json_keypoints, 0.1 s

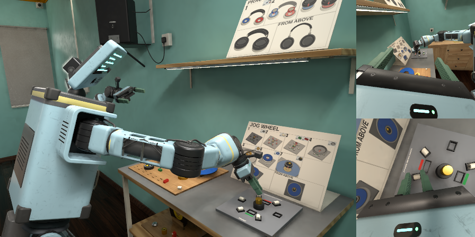R 585 -539 52, 29 -45 -85, -84 -55 0, 25. L 409 103 419, 19 -98 -7, -92 -15 -36, 110. Base. Camera -220 -1069 538, 60 78 -19, 78 -62 -5
{"right": {"points": [549.7, -484.9, 153.2, 603.3, -526.4, 51.7, 565.7, -550.9, 51.8]}, "left": {"points": [386.3, 221.0, 426.6, 348.7, 93.7, 395.3, 468.4, 113.1, 441.9]}, "base": [0.0, 0.0, 0.000]}

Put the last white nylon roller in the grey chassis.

{"right": {"points": [540.0, -477.5, 169.7, 596.3, -515.3, 68.2, 560.5, -542.3, 68.3]}, "left": {"points": [386.2, 221.1, 426.5, 348.7, 93.7, 395.1, 468.4, 113.2, 441.8]}, "base": [-0.1, -0.1, 0.000]}
